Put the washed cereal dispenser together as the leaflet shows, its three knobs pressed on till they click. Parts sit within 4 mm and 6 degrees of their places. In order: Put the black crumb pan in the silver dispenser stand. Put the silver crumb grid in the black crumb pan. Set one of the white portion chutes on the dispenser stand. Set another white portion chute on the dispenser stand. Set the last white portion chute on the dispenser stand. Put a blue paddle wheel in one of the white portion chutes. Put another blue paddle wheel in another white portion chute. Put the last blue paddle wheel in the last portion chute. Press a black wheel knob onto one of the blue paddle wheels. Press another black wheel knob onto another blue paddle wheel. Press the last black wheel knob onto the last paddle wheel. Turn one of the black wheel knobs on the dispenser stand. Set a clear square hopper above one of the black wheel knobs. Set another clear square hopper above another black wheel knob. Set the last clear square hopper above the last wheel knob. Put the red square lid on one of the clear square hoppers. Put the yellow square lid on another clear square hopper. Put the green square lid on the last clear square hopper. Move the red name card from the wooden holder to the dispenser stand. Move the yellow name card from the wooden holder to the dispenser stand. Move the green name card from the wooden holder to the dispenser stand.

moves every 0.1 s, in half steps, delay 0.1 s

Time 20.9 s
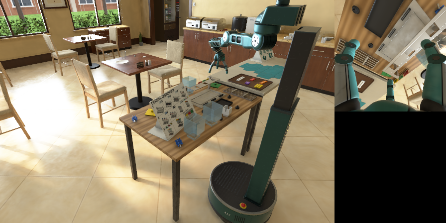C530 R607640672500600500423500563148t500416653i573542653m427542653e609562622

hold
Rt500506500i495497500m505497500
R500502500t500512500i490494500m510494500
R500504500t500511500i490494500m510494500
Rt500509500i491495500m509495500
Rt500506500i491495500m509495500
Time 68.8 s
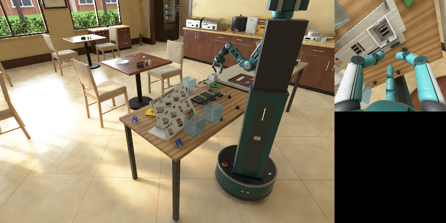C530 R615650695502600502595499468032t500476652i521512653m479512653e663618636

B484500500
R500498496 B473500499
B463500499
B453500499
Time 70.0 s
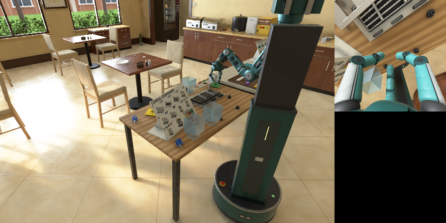C530 R597650636502600503594499467032t500476652i521512653m479512653e645618581

B455500499
B465500499
B476500499
B486500500
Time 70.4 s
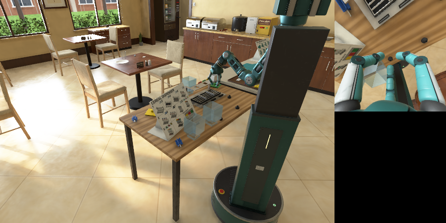C530 R591650619503600503594499467032t500476652i521512653m479512653e639618562

hold
B498500498
B495500495
B490500492
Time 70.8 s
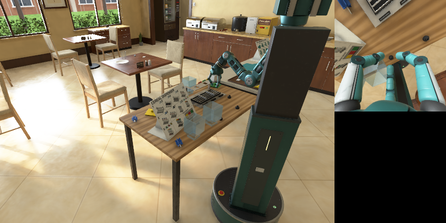C530 R591650618502600502594499466032t500476652i521512653m479512653e638618558

B486500489
B482500486
B479500483
B476501481
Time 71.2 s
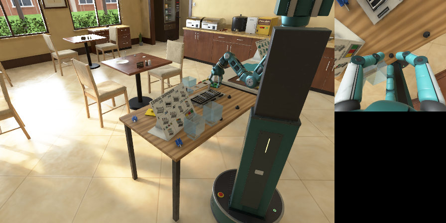C530 R593650613503600502593499463032t500476652i521512653m479512653e637618553

B473501478
B469501476
B466501474
B463501471
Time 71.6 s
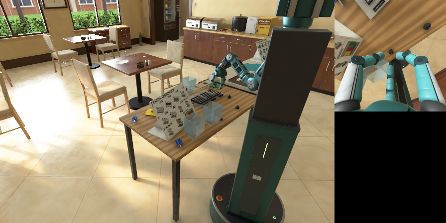C530 R596650606503600502590499456032t500476652i521512653m479512653e636618543

B460501469
R500500500 B456501466
B454502464
R500500500 B451502461
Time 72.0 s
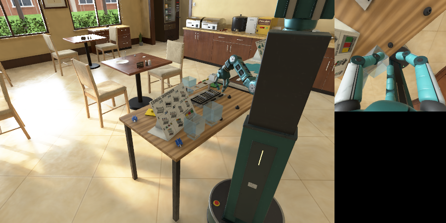C530 R599650593503600502585499448032t500476652i521512653m479512653e633618528

B448502460
B446502459
B444502456
B441503454
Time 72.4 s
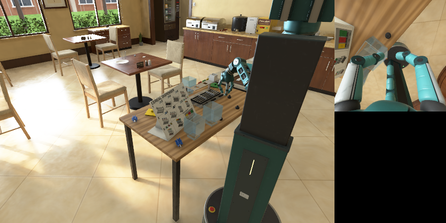C530 R601650578503600501578499437032t500476652i521512653m479512653e627618509

B439503452
B437503451
R499500498 B435503450
B433504448
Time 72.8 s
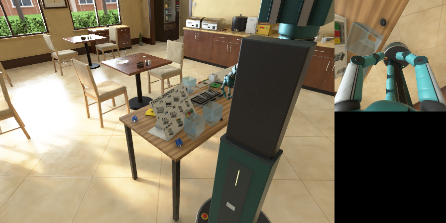C530 R602650559503600501567499426032t500476652i521512653m479512653e617618487

B432504447
B431504447
B430504447
B428504445
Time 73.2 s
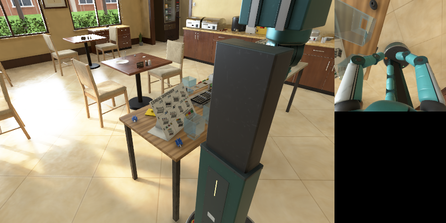C530 R599650538503600501554499416032t500476652i521512653m479512653e602618465

B427504444
B426504443
B426504442
B425505442
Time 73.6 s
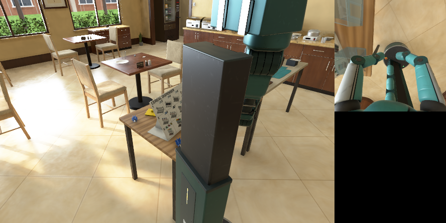C530 R591650517503600500538499408032t500476652i521512653m479512653e581618445

B425505442
B426504444
B426504444
B425505442
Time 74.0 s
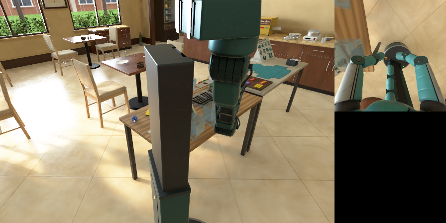C530 R580650497503600499521499402032t500476652i521512653m479512653e557618428

B426505442
B427505444
B428504445
B428504447
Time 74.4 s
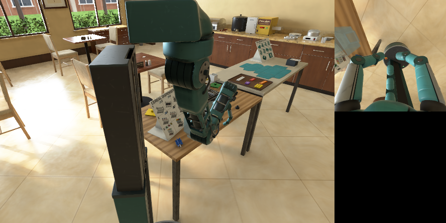C530 R566650480503600499503499400032t500476652i521512653m479512653e531618416

B429504447
B431504447
B433504449
B434504451
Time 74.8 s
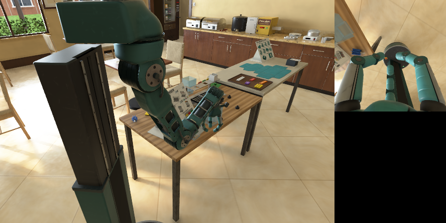C530 R550650466503600498485499401032t500476652i521512653m479512653e504618409

B435503453
B437503455
B440503456
B442502458
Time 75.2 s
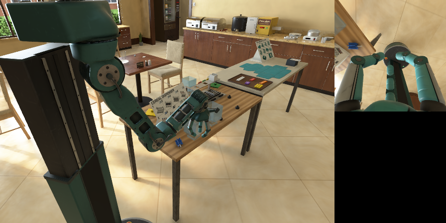C530 R533650456503600498470499405032t500476652i521512653m479512653e478618407

B444502460
B446502460
B449502462
B452502465
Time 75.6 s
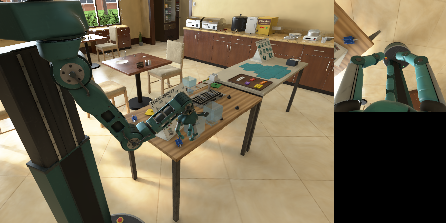C530 R517650450502600497458499409032t500476652i521512653m479512653e456618409

B455501467
B457501470
B460501470
R501500502 B463501472
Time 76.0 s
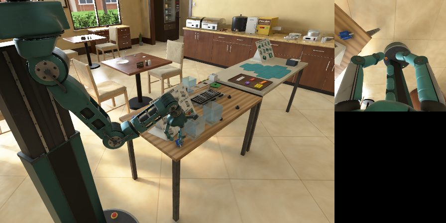C530 R504650447502600497448499415032t500476652i521512653m479512653e439618413

B467501476
B470500479
B473500481
B476500482
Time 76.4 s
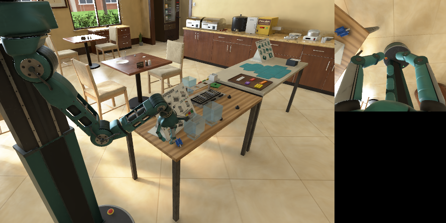C530 R494650446502600497442499419032t500476652i521512653m479512653e426618417

B480500484
B483500487
B487500488
B490500491
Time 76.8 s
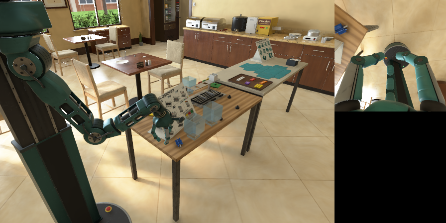C530 R489650445502600497438499422032t500476652i521512653m479512653e418618420

B494500493
B497500496
B498500496
B495500495
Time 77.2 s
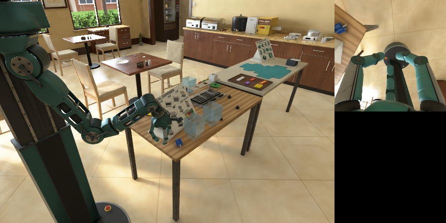C530 R487650445502600497437499422032t500476652i521512653m479512653e416618421

B491500492
B488500489
B484500486
B479500483
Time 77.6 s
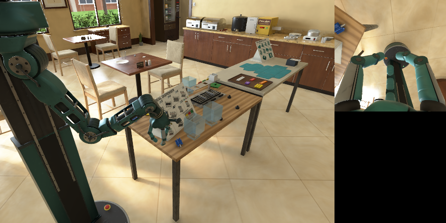C530 R484650444501600497435499424032t500476652i521512653m479512653e413618422

B475500481
B472501478
B468501474
B465501472
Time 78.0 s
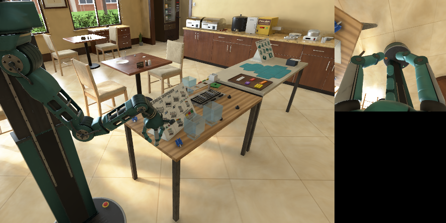C530 R477650443501600497430499429032t500476652i521512653m479512653e404618426

B462501469
B458501465
B454501462
B451502459
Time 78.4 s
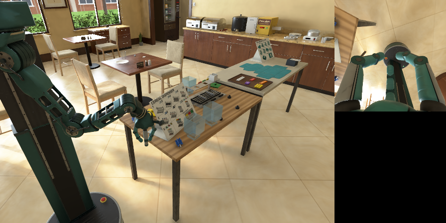C530 R465650444501600497423499436032t500476652i521512653m479512653e392618433

R498500501 B449502456
B446502455
B443502453
B441503450
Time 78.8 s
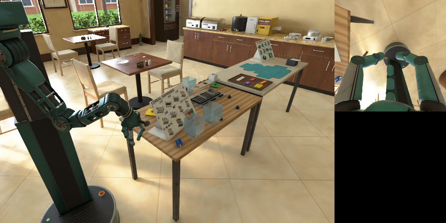C530 R449650445500600497415499447032t500476652i521512653m479512653e375618445

B439503448
B436503448
B434503446
B432504443
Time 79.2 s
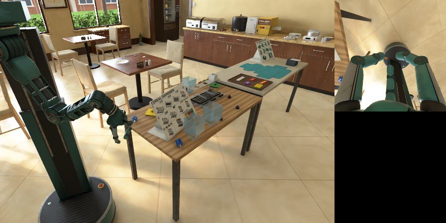C530 R431650451500600497408499462032t500476652i521512653m479512653e358618461

B431504442
B430504442
R502500499 B428504441
B427505440
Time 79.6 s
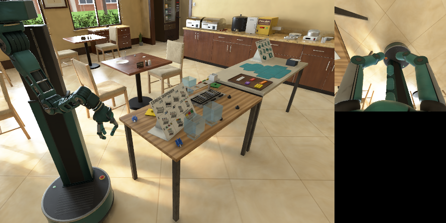C530 R411650459499600497402499479032t500476652i521512653m479512653e343618483

B427505439
B427505440
R501500502 B426505440
B425505439
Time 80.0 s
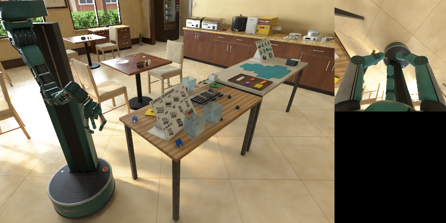C530 R393650472499600497400499499032t500476652i521512653m479512653e330618508

B426505440
B426505440
B426505441
B427504442
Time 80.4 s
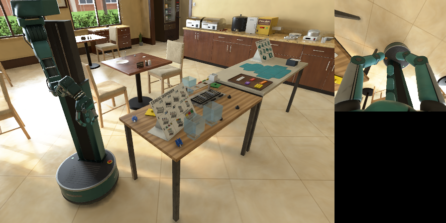C530 R378650489498600497402499518032t500476652i521512653m479512653e323618537

B429504443
B430504442
B431504444
B432504446
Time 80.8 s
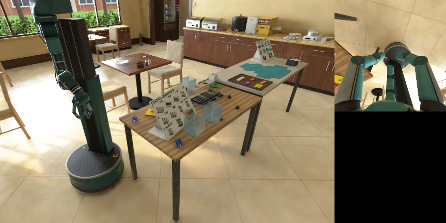C530 R367650508498600498407499536032t500476652i521512653m479512653e321618565

B434504447
B436503449
B438503452
B440503452
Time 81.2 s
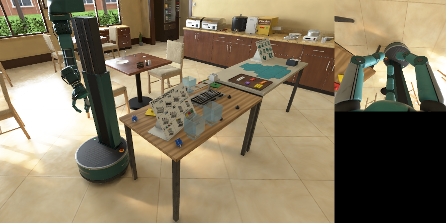C530 R360650526497600498414499551032t500476652i521512653m479512653e325618591

B442503454
B445502457
B448502460
B451502461
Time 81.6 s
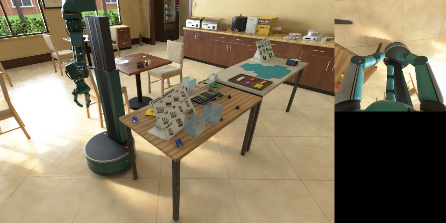C530 R356650543497600498423499563032t500476652i521512653m479512653e331618612

B454502464
B457501467
B461501470
B464501471
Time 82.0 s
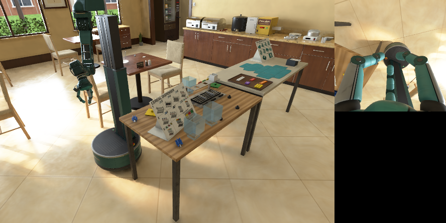C530 R355650557497600499431499572032t500476652i521512653m479512653e339618629

B467501475
R501500497 B471501478
B475500481
B478500485
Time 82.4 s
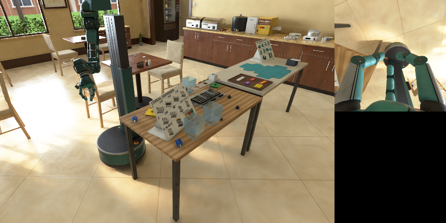C530 R355650566497600499437499578032t500476652i521512653m479512653e346618640

B482500486
R500502500 B486500488
B490500491
B494500494
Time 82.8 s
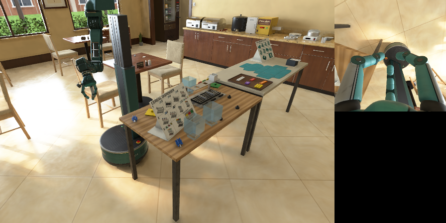C530 R357650571497600499440499580032t500476652i521512653m479512653e350618646

B497500497
B495500503
B487500513
B477499526
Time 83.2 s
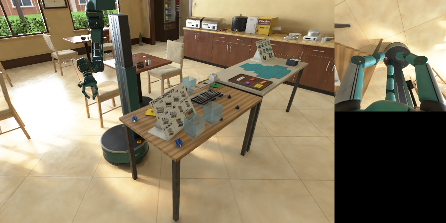C530 R359651572497600499440499580032t500476652i521512653m479512653e352618648

R508496505 B467499539
B458498548
R508496505 B451497556
R504498502 B445497563
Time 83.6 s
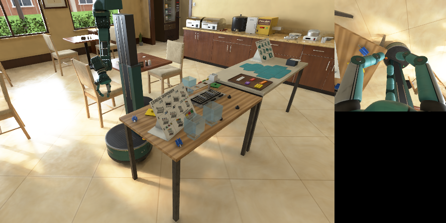C530 R386650582497600499431498572032t500476652i521512653m479512653e367618655

B439496568
B435495573
B433495575
R503498505 B433495574
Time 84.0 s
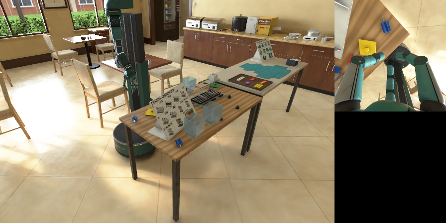C530 R429650607497600498417498556032t500476652i521512653m479512653e395618673

B433494574
B435495572
B439495565
B444496560
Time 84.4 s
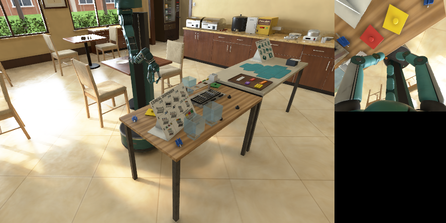C530 R470650643497600498407498536032t500476652i521512653m479512653e421618700

R496500498 B450496553
B457497544
R495500496 B465498535
B475498525
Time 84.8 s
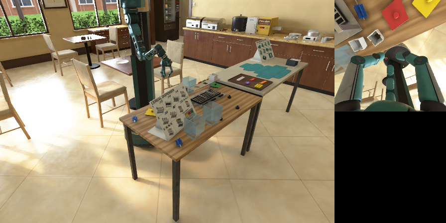C530 R492650675498600497402498520032t500476652i521512653m479512653e436618724

B485499516
R498502492 B494499506
hold
R499502494
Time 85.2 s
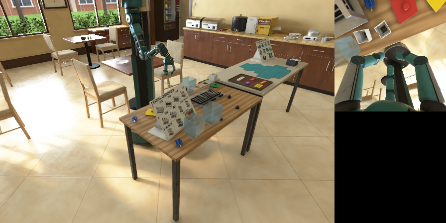C530 R497650683498600497401498517032t500476652i521512653m479512653e440618733

hold
hold
hold
hold
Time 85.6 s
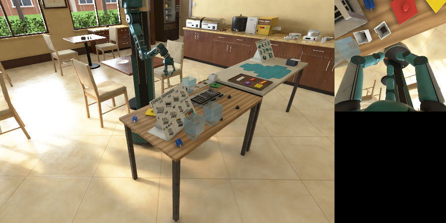C530 R497650682498600497401499516032t500476652i521512653m479512653e440618732

hold
hold
B501500501
B505500506
